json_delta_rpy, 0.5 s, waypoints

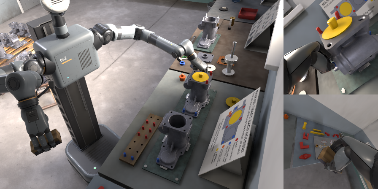R 520 -359 379, 0 -1 -100, 94 -34 0, 42, tips 16 15 124, 26 73 125, 6 73 124, -15 73 121. L 536 560 102, 12 -4 -99, -97 -21 -10, 5, tips 16 -35 123, 25 -59 126, 6 -55 124, -14 -43 56. Base. Camera 1148 -450 1040, -56 48 -67, 70 71 -7

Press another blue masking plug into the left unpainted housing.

{"right": {"position": {"x": -1.8, "y": -1.8, "z": 0.2}, "rotation": {"roll": -0.1, "pitch": 0.0, "yaw": 0.0}, "grip": 0.28, "thumb": {"thumb_x": 2.9, "thumb_y": 34.8, "thumb_z": -9.8}, "index": {"index_x": -2.5, "index_y": -19.0, "index_z": -5.0}, "middle": {"middle_x": 1.0, "middle_y": -10.0, "middle_z": -3.0}, "ring": {"ring_x": 1.0, "ring_y": -4.5, "ring_z": -0.9}}, "left": {"position": {"x": 6.2, "y": -14.5, "z": 107.0}, "rotation": {"roll": -0.4, "pitch": 0.3, "yaw": 0.5}, "grip": 0.21, "thumb": {"thumb_x": 0.0, "thumb_y": 6.4, "thumb_z": -0.1}, "index": {"index_x": 1.0, "index_y": -7.3, "index_z": -1.2}, "middle": {"middle_x": 0.0, "middle_y": -9.3, "middle_z": 0.0}, "ring": {"ring_x": 0.1, "ring_y": 2.1, "ring_z": 7.2}}}
